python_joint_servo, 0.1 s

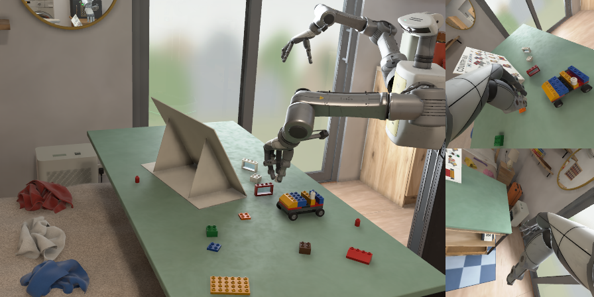R joints 67 109 -47 108 -81 69 -157, 495 -441 335, 0 0 -100, 100 0 0, 104, tips 9 -10 133, 25 112 135, 7 113 135, -11 113 131. L joints 49 99 -54 92 135 -63 -62, 527 539 155, 1 -1 -100, -51 86 -1, 5, tips 17 -41 135, 27 -63 136, 6 -61 135, -11 -46 60. Torso joints 641. Base. Camera 523 1959 749, 12 -93 -34, -99 -14 6
right.servo_j([1.162, 1.896, -0.813, 1.877, -1.408, 1.209, -2.739])
right.gripper.move(0.104)
right.move_thumb(0.009, -0.010, 0.133)
right.move_index(0.025, 0.112, 0.135)
right.move_middle(0.007, 0.113, 0.135)
right.move_ring(-0.011, 0.113, 0.131)
left.servo_j([0.863, 1.727, -0.934, 1.602, 2.351, -1.105, -1.080])
left.gripper.move(0.005)
left.move_thumb(0.017, -0.041, 0.135)
left.move_index(0.027, -0.063, 0.136)
left.move_middle(0.006, -0.061, 0.135)
left.move_ring(-0.011, -0.046, 0.060)
torso.move(0.641)
base.move(0.000, 0.000, 0.000)

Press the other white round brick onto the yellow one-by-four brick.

left.servo_j([0.853, 1.748, -0.912, 1.677, 2.399, -1.165, -1.177])
left.gripper.move(0.000)
left.move_thumb(0.018, -0.058, 0.128)
left.move_index(0.024, -0.050, 0.131)
left.move_middle(0.006, -0.055, 0.132)
